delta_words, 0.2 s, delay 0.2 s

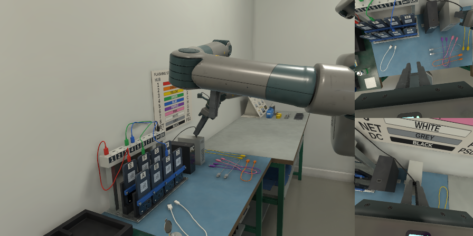R 87 386 1386, -46 85 26, 49 0 87, 10. L 136 217 1048, -12 99 7, 49 0 87, 21. Base. Camera 566, -1 21 98, 100 5 0

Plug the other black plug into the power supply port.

R right 1 down 17 tipaway 1 tipleft 2 close 9 L left 1 down 1 away 1 tipaway 0 B500500500
